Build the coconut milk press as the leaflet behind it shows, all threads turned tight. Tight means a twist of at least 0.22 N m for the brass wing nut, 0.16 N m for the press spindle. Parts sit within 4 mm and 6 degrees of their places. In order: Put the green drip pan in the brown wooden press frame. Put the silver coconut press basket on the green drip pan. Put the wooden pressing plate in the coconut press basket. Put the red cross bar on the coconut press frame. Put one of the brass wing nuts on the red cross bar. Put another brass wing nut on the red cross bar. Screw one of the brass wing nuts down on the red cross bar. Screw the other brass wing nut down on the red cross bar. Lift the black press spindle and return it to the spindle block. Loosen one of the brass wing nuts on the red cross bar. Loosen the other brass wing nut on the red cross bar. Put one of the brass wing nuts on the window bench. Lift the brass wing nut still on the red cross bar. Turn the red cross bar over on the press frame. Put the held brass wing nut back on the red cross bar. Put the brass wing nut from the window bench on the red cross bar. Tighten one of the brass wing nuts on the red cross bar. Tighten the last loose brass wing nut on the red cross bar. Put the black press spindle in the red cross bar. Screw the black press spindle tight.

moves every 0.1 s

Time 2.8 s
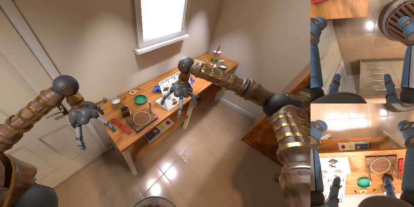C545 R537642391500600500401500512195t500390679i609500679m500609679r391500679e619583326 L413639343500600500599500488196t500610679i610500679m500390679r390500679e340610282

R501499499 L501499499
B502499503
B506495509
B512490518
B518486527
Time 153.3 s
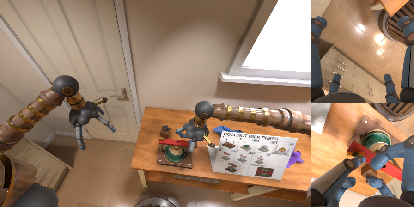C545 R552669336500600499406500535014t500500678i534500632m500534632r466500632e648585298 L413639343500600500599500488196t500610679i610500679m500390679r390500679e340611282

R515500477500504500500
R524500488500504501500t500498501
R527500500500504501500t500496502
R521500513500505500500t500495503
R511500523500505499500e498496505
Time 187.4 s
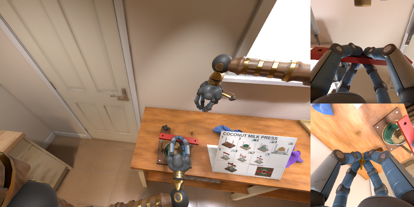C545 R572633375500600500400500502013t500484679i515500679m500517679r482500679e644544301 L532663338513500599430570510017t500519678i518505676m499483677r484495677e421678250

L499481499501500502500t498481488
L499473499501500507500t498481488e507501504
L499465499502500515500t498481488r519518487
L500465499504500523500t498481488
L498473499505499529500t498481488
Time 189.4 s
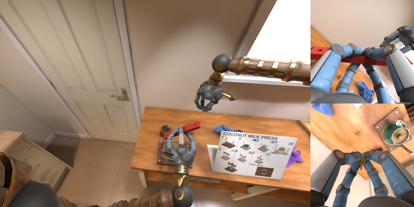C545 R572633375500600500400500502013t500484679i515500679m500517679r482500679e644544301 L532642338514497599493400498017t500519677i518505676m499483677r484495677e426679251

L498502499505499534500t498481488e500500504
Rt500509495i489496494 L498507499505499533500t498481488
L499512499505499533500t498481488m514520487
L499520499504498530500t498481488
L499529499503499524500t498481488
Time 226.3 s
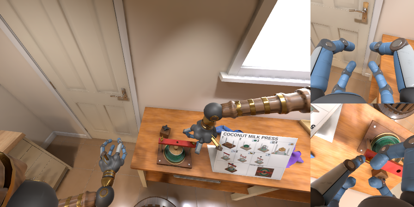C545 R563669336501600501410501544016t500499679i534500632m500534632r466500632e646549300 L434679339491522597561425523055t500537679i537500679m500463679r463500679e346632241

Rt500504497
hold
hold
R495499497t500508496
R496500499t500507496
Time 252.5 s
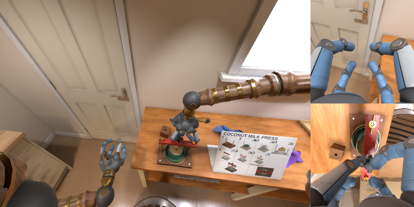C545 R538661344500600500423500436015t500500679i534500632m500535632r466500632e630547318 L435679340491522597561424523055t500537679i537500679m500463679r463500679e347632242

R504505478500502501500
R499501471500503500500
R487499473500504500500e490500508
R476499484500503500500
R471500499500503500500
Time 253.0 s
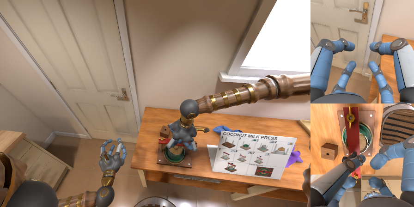C545 R532662334500600500420500440016t500499679i534500632m500535632r466500632e627549321 L434680340490522597561424523055t500537679i537500679m500463679r463500679e346632243

R475501514500503500500t500503498
R485500527500503500500
R501500529500503500500t500498501e495502503
R517501524500503500500t500497502e508499494
R527500512500503501500t500496502e518498486
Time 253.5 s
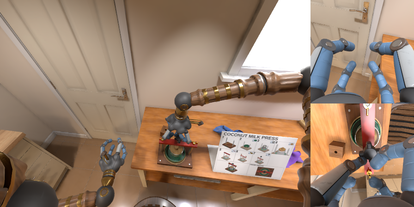C545 R531662346500600499416500445012t500503677i534500632m500535632r466500632e623551324 L435680340491522597561424523055t500537679i537500679m500463679r463500679e347632242

R531500497501503501500t500495503e524497481
R525500484501503500500t500495503e521497483
R514500473500503500500e514498488
R499500471500503500500e504500497
R484500475500503500500e489503509
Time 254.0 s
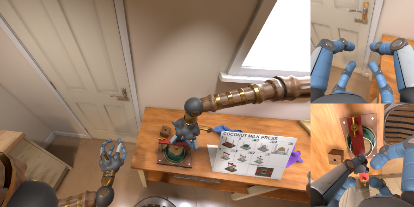C545 R537662336499600500413500451019t500496681i534500632m500535632r466500632e631549317 L434679340491522597561424523055t500537679i537500679m500463679r463500679e346632243

R474500486500503499500
R470500501500503500500
R475500515499503500500t500503498
R487500528500503500500t500501499
R503501530500503500500t500499500e500501501
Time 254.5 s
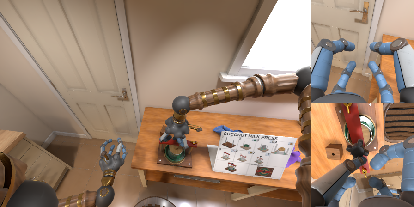C545 R527662341500600499410500456013t500502677i534500632m500535632r466500632e622553326 L435680340491522597561424523055t500537679i537500679m500463679r463500679e347632243

R518501525500503501500t500497501e511498492
R527500512501504501500t500497502e518497486
R531500496501504500500e523497482
R525500483501503500500t500497502e520497483
R513500472500503500500t500497501e512498489
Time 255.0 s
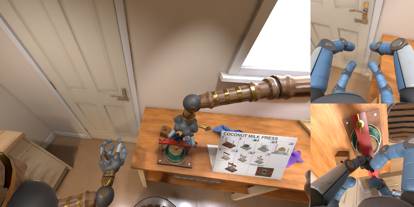C545 R539663341500600500407500462016t500499679i534500632m500535632r466500632e630551318 L434679340491522597561424523055t500537679i537500679m500463679r463500679e346632242

R497500471500503500500e501500499
R483500476500503500500
R474500487500503500500
R471500502500503500500t500501500
R477500516499503500500t500501500
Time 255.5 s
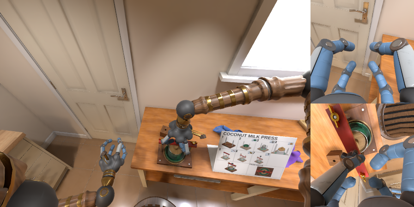C545 R528663335500600500405500468016t500499679i534500632m500535632r466500632e625553323 L435679340491522597561424523055t500537679i537500679m500463679r463500679e347632243

R488500529500503500500t500501500e487503510
R504501531500503500500t500499501e499500501
R520501525500503500500e512499492
R529501511501503501500t500498501e520498485
R531501494501503501500t500497502
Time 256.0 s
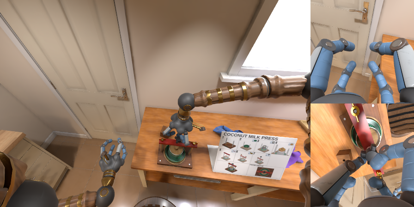C545 R535664345500600499404499474013t500502678i534500632m500535632r466500632e627553321 L435680340491522597561424523055t500537679i537500679m500463679r463500679e347633242

R524500481501503500500t500496502
R511499472500503500500
R496500471500503499500t500497501
R482500477500503499500t500499500e486502512
R473500490500503500500t500502499e479502518
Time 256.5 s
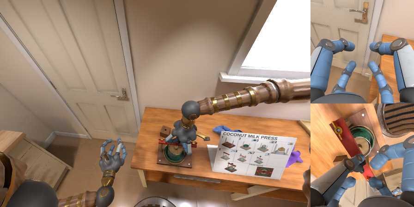C545 R534664334500600500402500480020t500495681i534500632m500535632r466500632e630553319 L434680340491522597561424523055t500537679i537500679m500463679r463500679e346632243

R471500504500503500500t500504498
R478500517499503500500t500505498
R490500530500503501500t500505497
R499500526500503501500
R503500513
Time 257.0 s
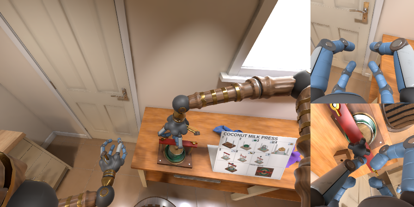C545 R527664343500600499401500485012t500503677i534500632m500535632r466500632e622556325 L435680340491522597561424523055t500537679i537500679m500463679r463500679e347632242

R503500502501500500500t500498501
hold
hold
R513500505500501500500t500497502
R525500510500503500500e517496487
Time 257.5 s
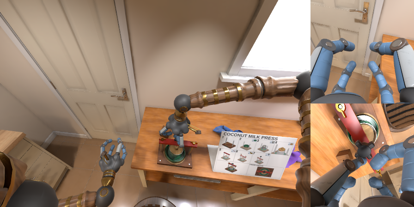C545 R531664345500600500401500486012t500503677i534500632m500535632r466500632e624556324 L435680340491522597561424523055t500537679i537500679m500463679r463500679e347632242

R530501501500504500500t500496503e520494484
R528501487500503500500t500496503e522495482
R517500475500503500500t500496502e515498487
R503500470500503500500t500496502e508501494
R487500474500503500500t500498501e494503506
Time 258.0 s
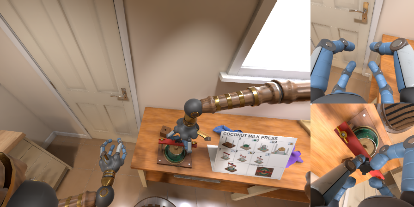C545 R538664336500600500400500493019t500496681i534500632m500535632r466500632e632553317 L434679340491522597561424523055t500537679i537500679m500463679r463500679e346632243

R475500483500503500500t500498501
R471500499500503500500
R474500512500503500500t500501499
R485500523500503500500t500502498
R499500534501503500500t500503498e495500504
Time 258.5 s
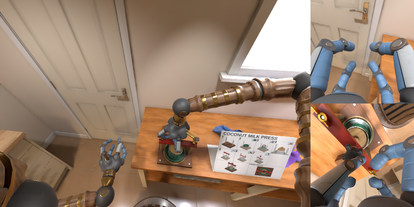C545 R526664340500600500400500499014t500501678i534500632m500535632r466500632e623557326 L435680341491522597561424523055t500537679i537500679m500463679r463500679e347632243

R516501528500503500500t500500499e506497495
R528501518500503500500t500499500
R529501504t500499500
R523500492501501501500t500501500
R514499488501501500500
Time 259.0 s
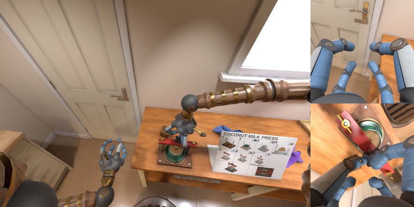C545 R537665344499600500400499503011t500504676i534500632m500535632r466500632e630556319 L434679340491522597561424523055t500537679i537500679m500463679r463500679e346632242

R507499488t500500501
R503500488t500497502
R501500487500501500500t500494504
R501499488t500493504
Rt500492505
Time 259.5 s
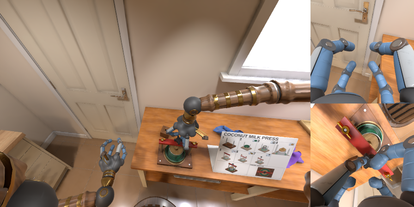C545 R539665341500600501400500505012t500503677i534500632m500535632r466500632e633555316 L435680339491522597561424523055t500537679i537500679m500463679r463500679e347632241

Rt500492504
hold
R501501492
R501501494t500492504e498498502
R501501497
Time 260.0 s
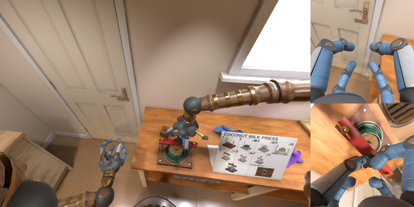C545 R539665342500600501400500505014t500501678i534500632m500535632r466500632e632555316 L435680339491522597561424523055t500537679i537500679m500463679r463500679e347632241

R502500499t500492504
R502497500
R501490499
R501482500
R506477507t500499501
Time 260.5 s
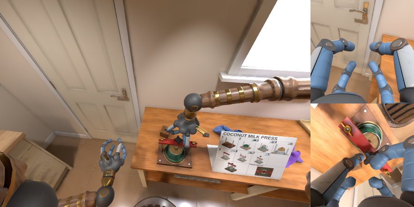C545 R539660343500600500400500504022t500493682i534500632m500535632r466500632e632552317 L435680340491522597561424523055t500537679i537500679m500463679r463500679e347632242

R512474516t500504498
R521471527t500506497e509482487
R528470535t500506497e509482486
R529473536e508487488
R525478531e505492492
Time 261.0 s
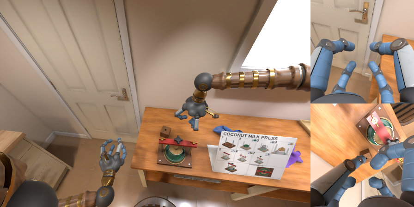C545 R552644360500600500400500504016t500499679i534500632m500535632r466500632e637543309 L434680340491522597561424523055t500537679i537500679m500463679r463500679e347632242

R518484522
R511490513
R505495506
hold
hold
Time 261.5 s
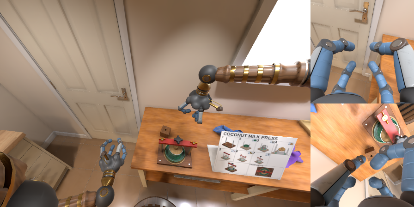C545 R556640366500600500400500504016t500499679i534500632m500535632r466500632e639542308 L435680340491522597561424523055t500537679i537500679m500463679r463500679e347632242

hold
hold
hold
R500500498
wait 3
Rt500495502i501500504m500501505r499500505
Rt500468510i512500525m500511525r488500525
Rt500429511i540500545m500540545r460500545
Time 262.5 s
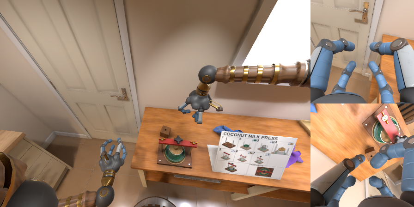C545 R556641365500600500400500504025t500491682i536500639m500536639r464500639e639542308 L435680340491522597561424523055t500537679i537500679m500463679r463500679e347632242

Rt500414502i560500541m500560541r440500541
Rt500422490i559500522m500558523r442500523
Rm500536505
Ri521500498m500520498r479500498
hold
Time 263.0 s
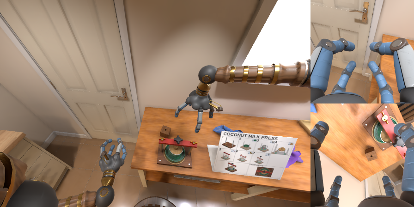C545 R556641365500600500400500504193t500392680i604500680m500604680r396500680e639542308 L435680340491522597561424523055t500537679i537500679m500463679r463500679e347632242

Rt500497499m500506499
Ri502500500
Rt500500499
Rt500501500
hold
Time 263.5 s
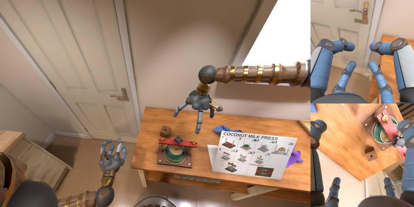C545 R556641365500600500400500504195t500390678i610500679m500610679r390500679e639542308 L435680340491522597561424523055t500537679i537500679m500463679r463500679e347632242

hold
hold
hold
hold
hold
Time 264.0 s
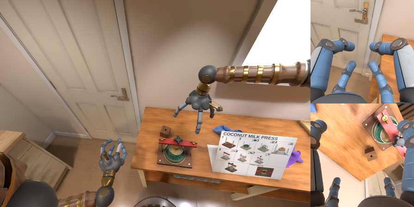C545 R556641365500600500400500504195t500390679i610500679m500610679r390500679e639542308 L435680340491522597561424523055t500537679i537500679m500463679r463500679e347632242

done
